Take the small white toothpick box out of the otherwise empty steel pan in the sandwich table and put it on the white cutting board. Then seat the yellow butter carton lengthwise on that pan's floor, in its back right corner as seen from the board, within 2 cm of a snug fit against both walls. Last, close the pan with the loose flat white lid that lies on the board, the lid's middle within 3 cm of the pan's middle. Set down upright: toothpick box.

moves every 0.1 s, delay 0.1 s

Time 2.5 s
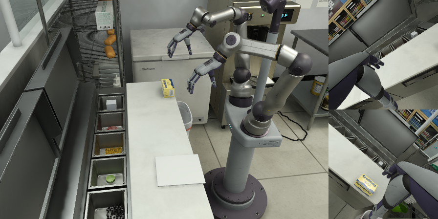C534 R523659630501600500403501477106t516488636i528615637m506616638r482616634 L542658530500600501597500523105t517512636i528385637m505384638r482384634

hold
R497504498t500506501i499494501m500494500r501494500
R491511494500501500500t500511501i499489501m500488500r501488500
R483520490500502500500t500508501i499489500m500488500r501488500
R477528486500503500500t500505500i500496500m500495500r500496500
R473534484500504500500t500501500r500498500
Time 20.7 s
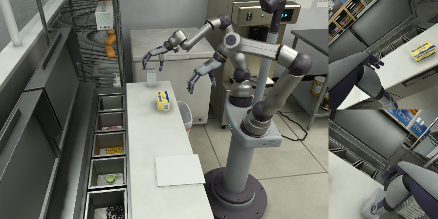C534 R481684633477597492404477488088t517499637i527603638m506603638r483604634 L542658530500600500597500523105t517512636i528385637m505384638r482384634

R513504449502501494500
R513507448502500494500
R513510449502500493500
R513513450502501493500
R512514450502500494500
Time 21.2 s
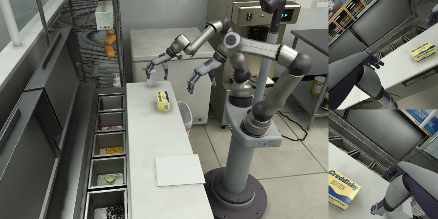C534 R489687605489599497401489488088t517499637i527603638m506603638r483604634 L542658530500600500597500523105t517512636i528385637m505384638r482384634

R512514451501500494500
R511512458501500495500
R508509468501500496500
R505506481
hold
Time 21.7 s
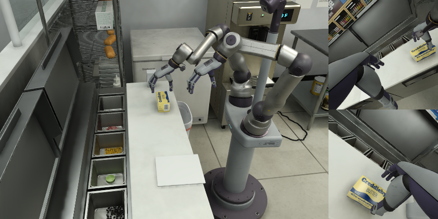C534 R495693581499600500401499489088t517499637i527603638m506603638r483604634 L542658530500600500597500523105t517512636i528385637m505384638r482384634

hold
hold
hold
R500507501i500498500m500498500r500498500
R500515501500499500500t500501500i500499500m500500499
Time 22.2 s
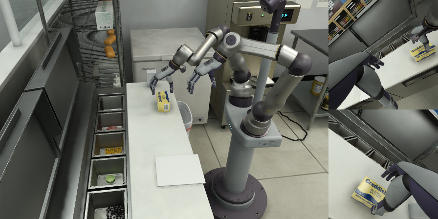C534 R496694580500600500401500489088t517499637i527603638m505603638r483604634 L542658530500600501597500523105t517512636i528385637m506384638r482384634

R500519501t500506500i500497500m500498499
R501518500t499500500i500501500m500500499
R500517500t500503500i500497500m500498500
R500515500t500499500i500500499m500500501
R500509500i500499500
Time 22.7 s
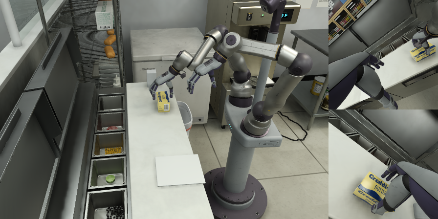C534 R496703580500600500401500488084t517501637i527602638m506602637r484602634 L542658530500600501597500523105t517512636i528385637m505384638r482384634

Ri500501500
hold
hold
R500498500i500497500m500498500r500498500
R500497500t500502500i500495500m500495500r500496500
hold
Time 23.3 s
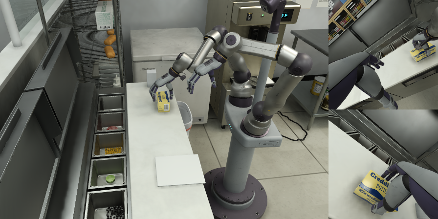C534 R496705580500600500401500488082t517502637i527600638m505601638r484601634 L542658530500600501597500523105t517512636i528385637m505384638r482384634

R500498500i500495500m500495500r500496500
R499491500t500502500i500495500m500495500r500496500
R497484501t500502500i500495500m500495500r500496500
R489482505500500501500i500495500m500495500r500496500
R480484508500500503500t500502500i500495500m500495500r500495500
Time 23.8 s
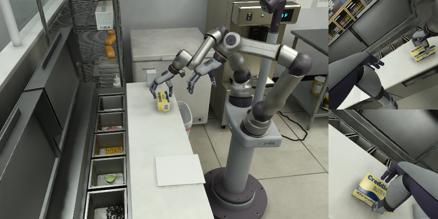C534 R495700580500600500401499488071t517505637i526592638m505593638r484595634 L542658530500600501597500523105t517512636i528385637m506384638r482384634

R468491513499500505500t500502500i500495500m500495500r500495500
R461498515499499507500t500502500i500495500m500494500r500495500
R457501517499499507500t500503500i500495500m500494500r500495500
R456500516498499507500i500495500m500494500r500495500
R455500517498500508500t500503500i500495500m500494500r500495500
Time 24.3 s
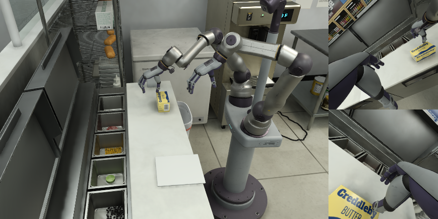C534 R475697588489599498401489487060t517508637i526585638m506585638r485588634 L542658530500600500597500523105t517512636i528385637m506384638r482384634

R457500516499500508500t500503500i500495500m500494500r501494500
R456501517499499508500t500504500i500495500m500494500r500494500
R456500517499499508500t500504500i500495500m500494500r501494500
R455501517498500507500t500504500i500495500m500494500r501494500
R456503515498500507500t500505500i500495500m500494500r501494500
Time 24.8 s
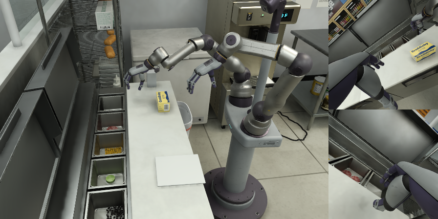C534 R450697597476597495404476486047t517513637i525577638m506575638r486579634 L542658530500600500597500523105t517512636i528385637m506384638r482384634

R458508514499500508500t500506500i500495500m500494500r501494500
R459514512499500508500t500507500i500495500m500494500r501494500
R464520508499500508500t500507500i500495500m500494500r501494500
R469523505500500507500t499507500i500495500m500494500r501494500
R476520504500501505500t499507500i500495500m500494500r501494499
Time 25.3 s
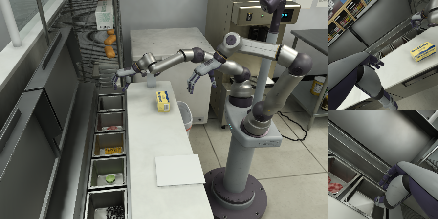C534 R429704604464593493408463486029t517522637i524569638m506566638r487569634 L542658530500600500597500523105t517512636i528385637m505384638r482384634

R483515502500501504500t500508500i500495500m500494500r501494499
R490508502t500508500i500495500m500494500r501494500
R496503500t500508500i499495500m500495500
Rt500508500i499495500r500496500
Rt500508500i499494500r500495500
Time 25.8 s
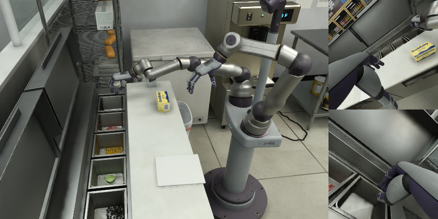C534 R422710605459591493410459487010t517533637i523562638m505557638r487561634 L542658530500600500597500523105t517512636i528385637m505384638r482384634

Rt500508500
R501499499t500503500i500505500m500508500r499506500
R508493497500500498500t500495499i501512499m500513499r499512500
R516486495500500496500t500488499i502517501m500518500r498517500
R527478492500499494500t500483500i502518500m500514500r498517500
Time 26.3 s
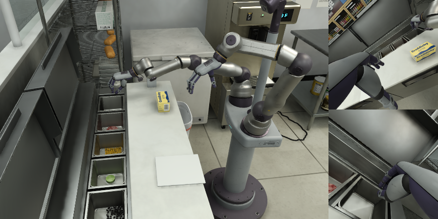C534 R425708604461592493409461487012t517538637i524565638m505566638r487566634 L542658530500600501597500523105t517512636i528385637m505384638r482384634

R536475489500499492500t500481500i502518500m500516500r498517500
R544476486501500491500t500481500i502518499m500517500r499513500
R548484484502500491500t500481500i502517500m500519500r499515500
R550489483502500492500t500483500i502516500m500518500r498517500
R551493483501501492500r499515500
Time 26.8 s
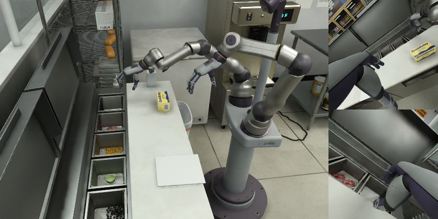C534 R447697596474597495404474486067t516510637i526593638m506593638r485590634 L542658530500600501597500523105t517512636i528385637m506384638r482384634

R551495483501501491500
R552495482502500491500
R552496481502500491500
R550498482501501492500
R549501482501501492500
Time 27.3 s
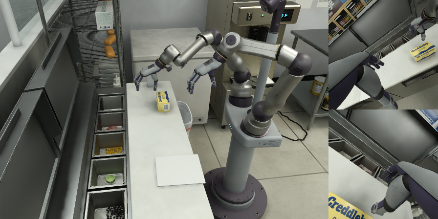C534 R476694587489599498402488487084t517501637i527601638m506601638r484602634 L542658530500600501597500523105t517512636i528385637m505384638r482384634

R547502482501500492500
R536503486501500493500
R525503491501500495500
R513502495
R504501498
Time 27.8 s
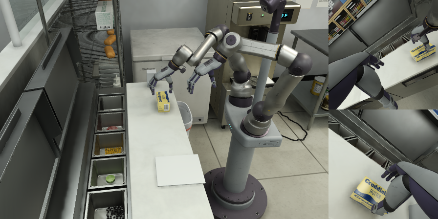C534 R496695580499600500401499487084t517501637i527601638m506601638r484602634 L542658530500600501597500523105t517512636i528385637m505384638r482384634

hold
hold
R499506501
R500513501
R500516501
R500516500
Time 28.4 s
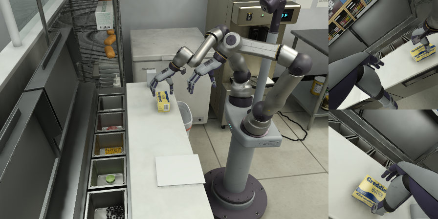C534 R496698580500600500401500487084t517501637i527601638m505601638r484602634 L542658530500600501597500523105t517512636i528385637m505384638r482384634

R500516500
R500513500
R500507500
R500502500
hold
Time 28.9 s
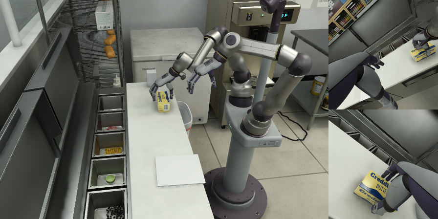C534 R496705580500600500401500487084t517501637i527601638m506601638r484602634 L542658530500600501597500523105t517512636i528385637m506384638r482384634

hold
Rt500502500i500498500m500497500r500498500
Rt500504500i500496500m500495500r500496500
Rt500504500
Rt500504500i500496500m500495500r500496500
Rt500504500i500496500m500495500r500496500
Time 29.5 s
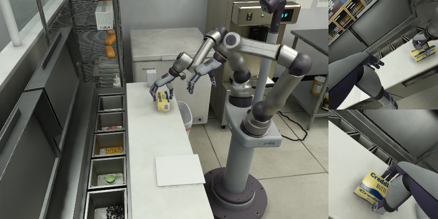C534 R496705580500600500401500487076t517505637i527598638m506597638r484599634 L542658530500600501597500523105t517512636i528385637m506384638r482384634

Rt500504500i500496500m500495500r500496500
Rt500504500i500496500m500495500r500496500
Rt500504500i500496500m500495500r500496500
Rt500504500i500496500m500494500r500495500
Rt500504500i500495500m500499500r500495500
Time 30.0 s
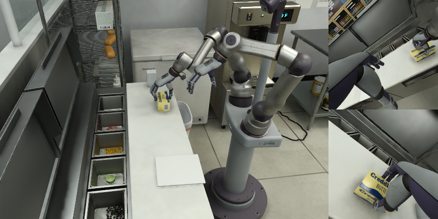C534 R496705580500600500401500487064t517510637i526592638m505590638r484593634 L542658530500600501597500523105t517512636i528385637m505384638r482384634

Rt500499500i500495500r500495500
Rt499500500i500500499m500498499r501494500
Rt500507500i500497500m500496499r500499500
Rt501516499i500493500m500494499r500498499
R500499500t501521498i499490500m500494499r500498499
R499492500t501519498i499491499m500494499
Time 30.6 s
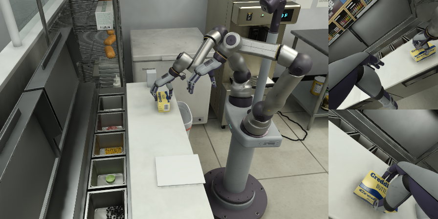C534 R496705580500600500401500487061t517511637i526589638m506588638r485588634 L542658530500600501597500523105t517512636i528385637m506384638r482384634

R497483501t501520498i499489499m500492499
R489479505500500502500
R479480508500500503500t500519497
R468488512499500505500
R461495515498500507500
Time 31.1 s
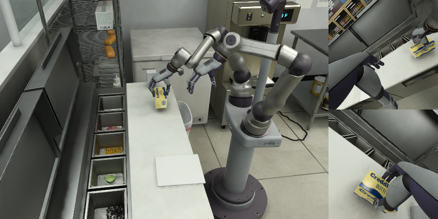C534 R491698582498600500401498487058t517513637i526588638m505587638r485588633 L542658530500600501597500523105t517512636i528385637m506384638r482384634

R457499517498500507500
R457499517499499507500
R456498517499499507500
R456498516499500508500
R456499517498500508500
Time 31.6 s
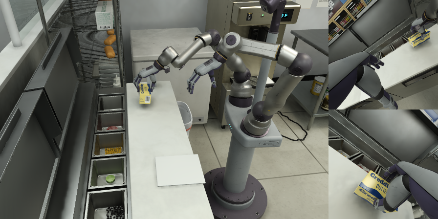C534 R468697591486599497402485486058t517513637i526588638m506587638r485588633 L542658530500600500597500523105t517512636i528385637m505384638r482384634

R457499517498500508500
R456499517499499508500
R456501515499499508500
R458506513498500508500
R460513511499500508500
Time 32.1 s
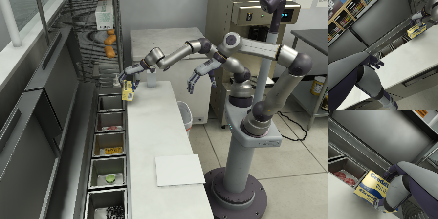C534 R443698600472596494405472486058t517513637i526587638m506587638r485588633 L542658530499600500597500523105t517512636i528385637m505384638r482384634

R464519509499500507500
R469521506499501507500
R476519504499501506500
R483513501500500504500
R491505500
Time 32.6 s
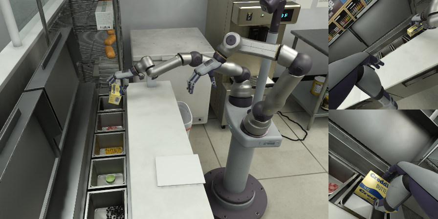C534 R425708604461592493409461487058t517513637i526587638m505587638r485588633 L542658530500600500597500523105t517512636i528385637m506384638r482384634

R497501499500500501500
hold
hold
R498506500500500501500
R495515500
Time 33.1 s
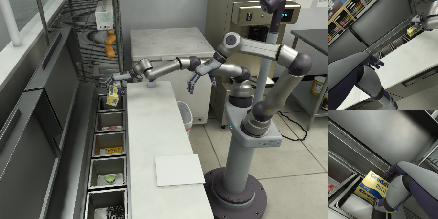C534 R422710604459591493410459487058t517512637i526587638m506587638r485587633 L542658530500600501597500523105t517512636i528385637m506384638r482384634

R493523499499500501500
R493523499499499502500
R493523501499499502500
R494520500
R496516499499499501500
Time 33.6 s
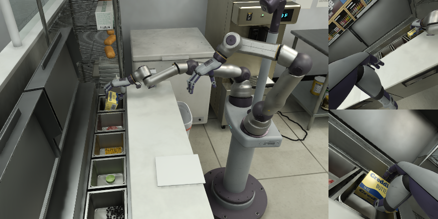C534 R419721604458590492411457487058t517512637i526587638m505587638r485587633 L542658530500600501597500523105t517512636i528385637m506384638r482384634

R497511501
R498509501
R499509499
R499509500
R499509500499499500500
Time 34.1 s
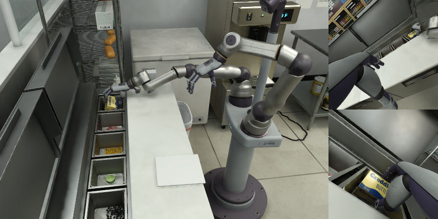C534 R417729604457590491411456486058t517512637i526587638m505587638r485587633 L542658530500600501597500523105t517512636i528385637m505384638r482384634

R499509500
R499509500
R499507500
hold
hold
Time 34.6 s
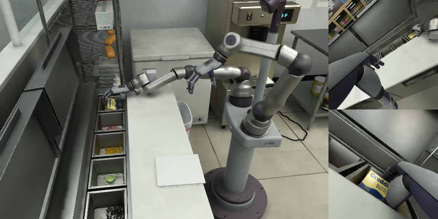C534 R417732604458590489411456486058t517514637i526588638m506588639r485588634 L542658530500600501597500523105t517512636i528385637m505384638r482384634

hold
R497506499t501513499i499491499m500493499r500498500
R497506499t500504500i500496500m500497500r500499500
Rt500498500i500499500m500499500r500499500
Rt500498499i500501500m500500499r500501500
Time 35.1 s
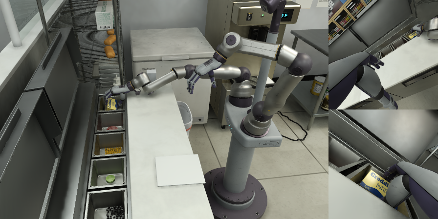C534 R418732604459591490411458486058t517516638i526590639m505590639r485590634 L542658530500600501597500523105t517512636i528385637m506384638r482384634

Rt500497499m500501499r500501500
Rt500496499i500501500m500501499r500502500
Rt499490499i500503500m500503500r500504500
Rt499487498i500504499m500504499r499506500
Rt499485498i500503499
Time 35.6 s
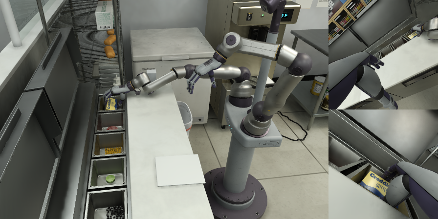C534 R418733604459591490410458486062t517516638i527595639m505595639r484594634 L542658530500600501597500523105t517512636i528385637m505384638r482384634

R496506499t499483498i500500499m500501499r500501500
Rt499482498i500498500m500499500
Rt499482498
R498505500t500481498r500499500
R499499500t500481497
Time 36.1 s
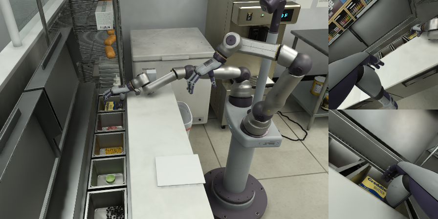C534 R417732604458590489411457486066t517513637i527596638m506596638r484597634 L542658530500600501597500523105t517512636i528385637m505384638r482384634

R500492500t500480497
R501485499t499480497
R502482499501501501500t499482497
R504480499501501500500
R506477500501501499500t500489497
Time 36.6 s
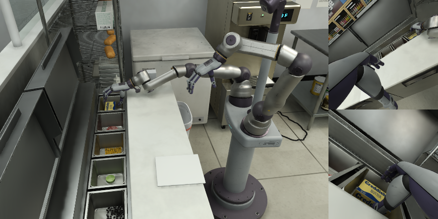C534 R418727604457590490411456486075t516504636i527596638m505596638r484596634 L542658530500600501597500523105t517512636i528385637m506384638r482384634

R509473500501501498500t501501499
R512470500501501497500t500510502
R511473501501501497500t500512503
R508480500501501498500t500509502
R504491500
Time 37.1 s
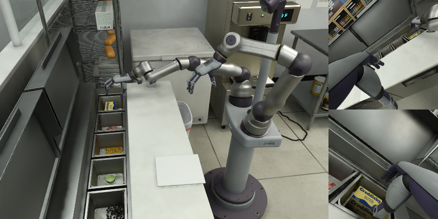C534 R422712604460591492410459487077t516502636i527596638m505596638r484596634 L542658530500600501597500523105t517512636i528385637m506384638r482384634

R502497500
hold
R500500500
hold
hold
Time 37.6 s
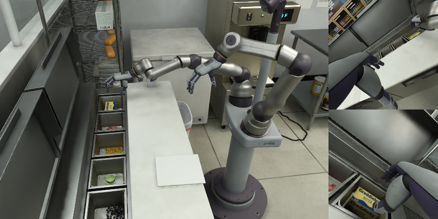C534 R424710604460592493409460487072t517507637i527596638m506596638r484596634 L542658530500600501597500523105t517512636i528385637m505384638r482384634

Rt507491500i500504500m500508500r499507500
Rt507495501i500497501r499508499
Rt506490500m500509500r499508499
Rt506487498i500497501m500509499r499506500
Rt505486498i500499501m500509500r500503500
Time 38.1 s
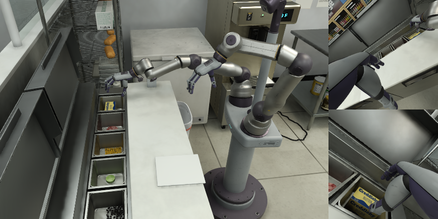C534 R424710604460592493409460487084t523499637i526593639m505605638r483605633 L542658530500600501597500523105t517512636i528385637m506384638r482384634

Rt505487497r500503500
Rt505489497i500501501m500505500r500503500
Rt505488495i500503500m500504500
Rt506489495i500504500
Rt505489494i500504500r500502500
